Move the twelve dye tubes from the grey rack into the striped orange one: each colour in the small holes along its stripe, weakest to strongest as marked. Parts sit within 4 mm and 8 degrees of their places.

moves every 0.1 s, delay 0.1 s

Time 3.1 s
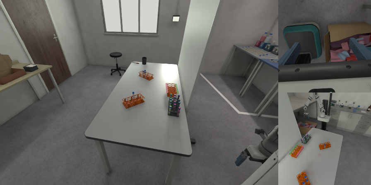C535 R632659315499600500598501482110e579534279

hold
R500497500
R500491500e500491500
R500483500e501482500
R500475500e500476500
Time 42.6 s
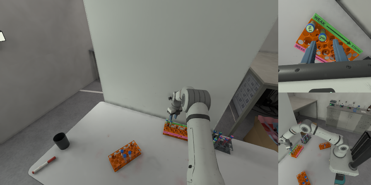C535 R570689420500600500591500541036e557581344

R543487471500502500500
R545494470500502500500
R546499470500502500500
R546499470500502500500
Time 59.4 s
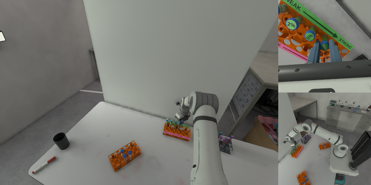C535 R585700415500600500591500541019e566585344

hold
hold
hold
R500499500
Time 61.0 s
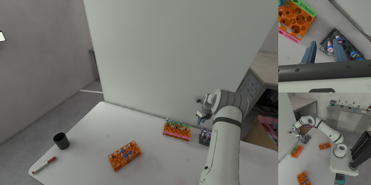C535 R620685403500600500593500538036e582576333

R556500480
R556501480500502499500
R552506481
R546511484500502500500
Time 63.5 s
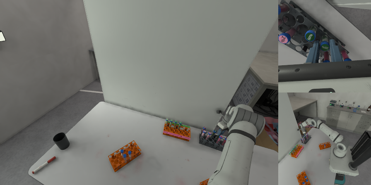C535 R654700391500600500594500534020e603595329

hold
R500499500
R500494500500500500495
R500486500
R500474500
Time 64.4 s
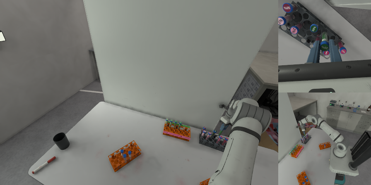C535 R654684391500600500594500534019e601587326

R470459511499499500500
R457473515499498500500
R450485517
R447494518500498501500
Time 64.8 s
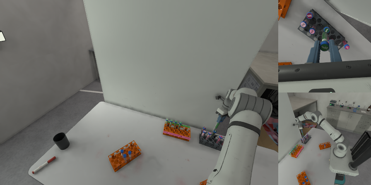C535 R641669396500600500593500536019e594575325

R446498520
R446500520500498500500
R446500519500498500500
R446500519500498500500
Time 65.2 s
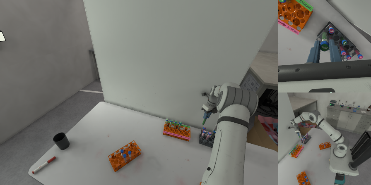C535 R619668403500600499593500538019e582570329

R448501519500498501500
R452507516500498501500
R460511514
R473513509501499500500
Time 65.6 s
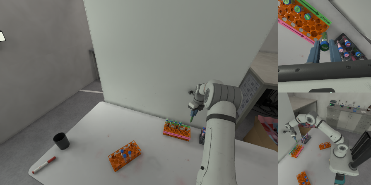C535 R599670410500600499591500540019e572569333

R486513505
R495508501
R499503500
R500500500
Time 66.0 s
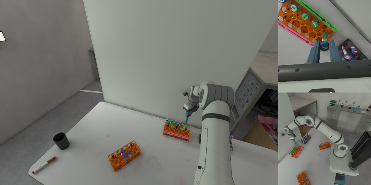C535 R593674412500600500591500541019e569570335

hold
hold
R500508500
R500517500
R500529499
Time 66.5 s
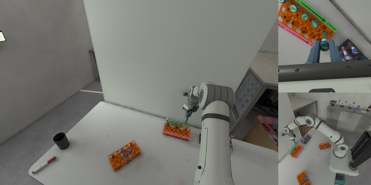C535 R594676413500600500591500541019e569571336

R500535499
R500537499
R500536500
R500531500
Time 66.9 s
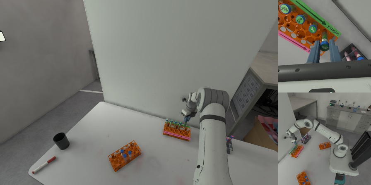C535 R594690412500600500591500541019e570578339

R500526500
R500517500
R500512500
R500505500
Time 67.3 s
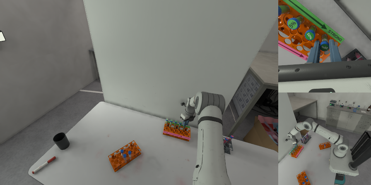C535 R594699412500600500591500541019e571584342

hold
hold
hold
hold
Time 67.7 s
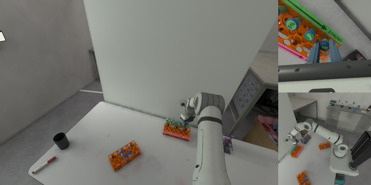C535 R594700412500600500591500541019e571585342

hold
hold
hold
R500500500500500500517
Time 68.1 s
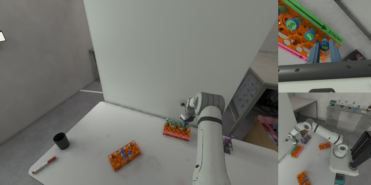C535 R594700412500600500591500541019e571585342

hold
hold
hold
R500498499
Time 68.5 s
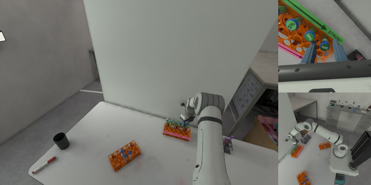C535 R594701412500600500591500541036e571585342

R500492499
R501484500
R505472499
R513465496
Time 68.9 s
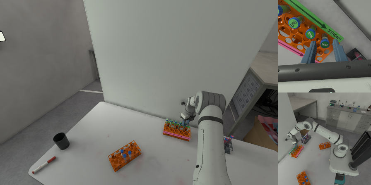C535 R594696412500600500591500541036e571583341

R528468490501501500500
R541478485501501501500
R550489483502502501500
R552496483502502501500
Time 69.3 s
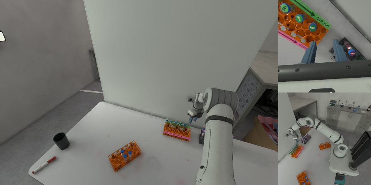C535 R606685408499600502592500540036e575576336

R552499482502502501500
R553500482502502501500
R553501482502503501500
R551504483502502500500
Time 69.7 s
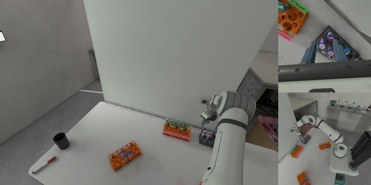C535 R627685401498600505593500537036e587577331

R545508485502502500500
R536513488502502500500
R523515492
R511515496501501500500
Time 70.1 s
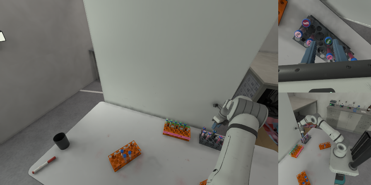C535 R644689396497600508594500534036e597582328

R503509499
hold
hold
hold
hold
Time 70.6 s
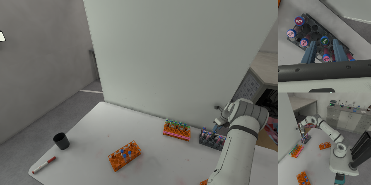C535 R646692395497600508594500534036e599585327

R500506500
R500512500
R500517500
R500516500
R500514499
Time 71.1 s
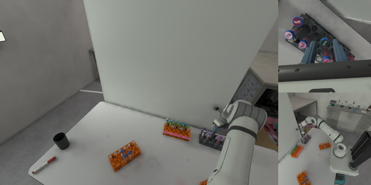C535 R646696395497600508594500534036e600588328

R500510500
R500505500
hold
hold
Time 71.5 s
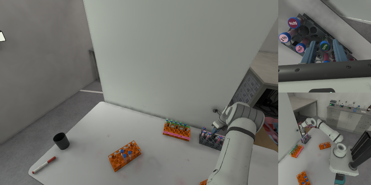C535 R645700395497600508594500534036e600591329

hold
R500500500500500500479
hold
hold
hold
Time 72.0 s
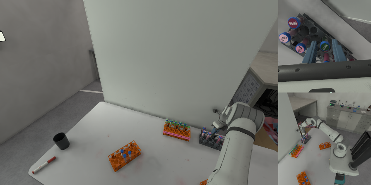C535 R645700395497600508594500534028e600591329

hold
hold
R500496500500500500495
R500490500
R500478500
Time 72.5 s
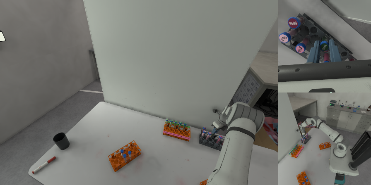C535 R645700395497600508594500534019e600590329

R500466500
R499454500
R496446501
R486447504500499500500
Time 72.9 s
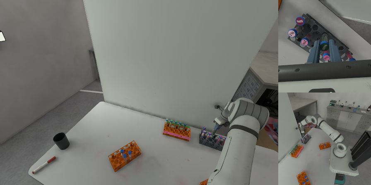C535 R645688395497600508594500534019e598583327

R471455510500498500500
R457469515
R448483518500497500500
R445494518500497501500
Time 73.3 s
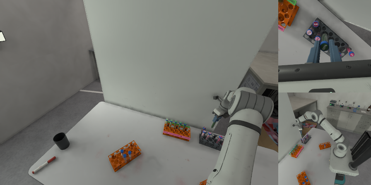C535 R635670399497600508594500535019e590571325

R443499518500497501500
R446503518500498501500
R451507517500498500500
R463512512500498500500
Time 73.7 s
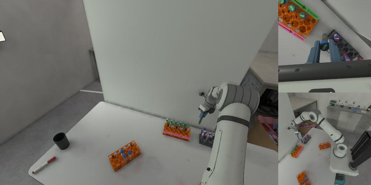C535 R613669406497600508592500539019e579566328

R478515507500498500500
R490512503
hold
R499501500
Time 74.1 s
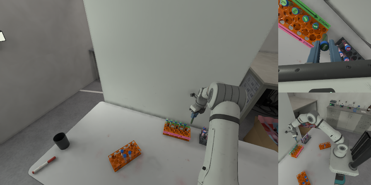C535 R602674409497600508591500541019e574568331

hold
hold
R500508500
R500518499
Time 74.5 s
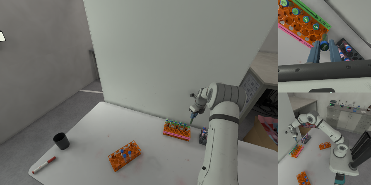C535 R602674410496600508591500541019e574568331

R499529499
R500534500
R499537500
R500536500
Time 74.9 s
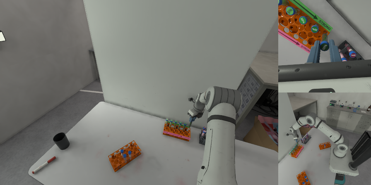C535 R602686410496600508591500541019e575573334

R500531499
R500525499
R500518500
R500512500
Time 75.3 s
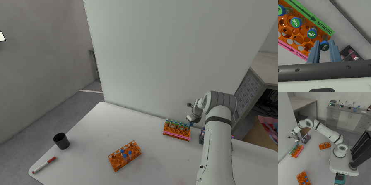C535 R602698409496600508591500541019e577580338

R500506500
hold
hold
R500500500500500500517
hold
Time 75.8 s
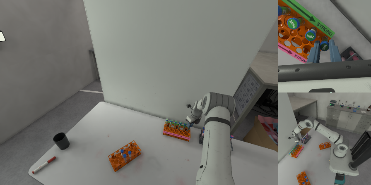C535 R602700410496600508591500541019e577583339

hold
hold
hold
hold
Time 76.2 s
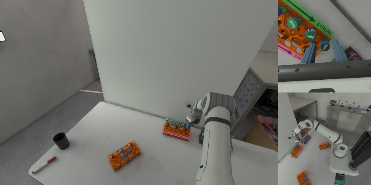C535 R602701409496600508591500541036e577583339

R500497500
R500491500
R501481499
R503471498
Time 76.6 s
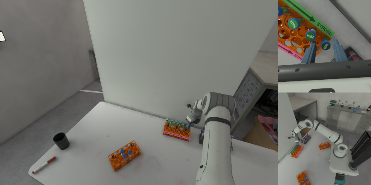C535 R602699409497600508591500541036e577582338

R511467492499501500500
R523470484498502499500
R534479477496503499500
R541490473496504499500
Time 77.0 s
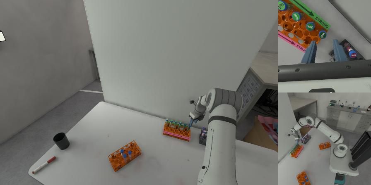C535 R606688407497600507592500540036e578574334

R539503474496504499500
R533511478496503498500
R522515485
R512516492498501499500
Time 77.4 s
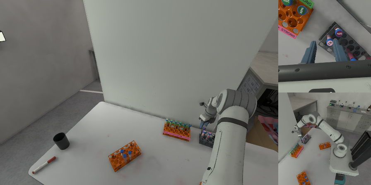C535 R621687397499600502594500535036e585574330

R505512496499501499500
hold
hold
hold
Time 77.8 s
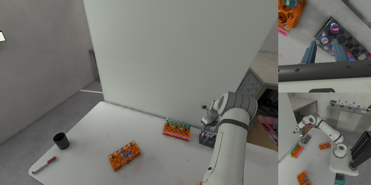C535 R625692394500600500594500534036e587577331

hold
R500506500
R501512499
R501517499
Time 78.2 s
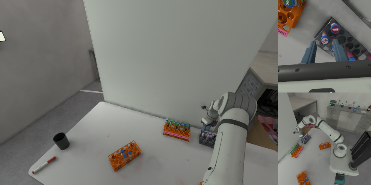C535 R625693394500600500594500534036e588577331

R501517500
R499514500
R499510500
hold
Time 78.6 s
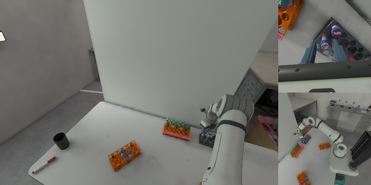C535 R625699394500600500594500534036e589581332

R500502499
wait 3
R500499500500500500479
hold
hold
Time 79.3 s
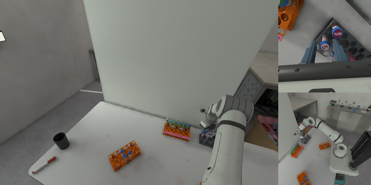C535 R625700394500600500594500534036e589582333

R500500500
hold
hold
R500497500
R500492500500500500495
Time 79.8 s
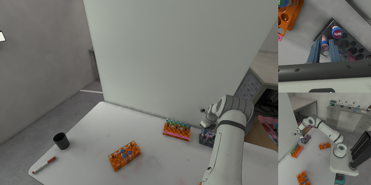C535 R625700394500600500594500534019e589582333

R500481500
R500469500
R500458500
R498450500
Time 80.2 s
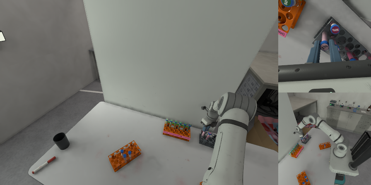C535 R625691394500600500594500534019e588578331

R490449501
R477453504
R463465506500499501500
R452478509500498501500
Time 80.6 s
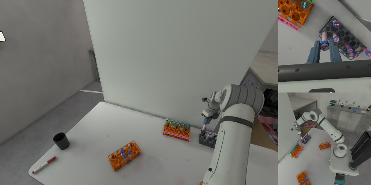C535 R619672395500600500594500534019e582566326

R447490509
R444496510500499500500
R444499510500499500500
R444500510500498500500
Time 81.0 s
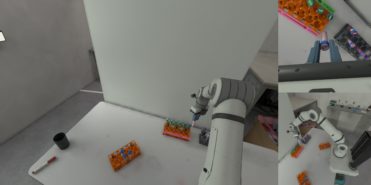C535 R598668399500600500593500536019e571559326

R445500510
R444500510500498501500
R444500510
R444501509500498501500
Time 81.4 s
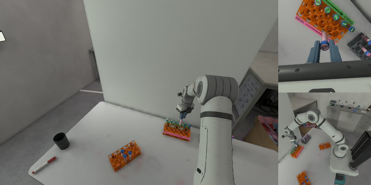C535 R575668403500600500592500539019e560557328

R448504509
R454509508500499500500
R466513506500499500500
R480515503
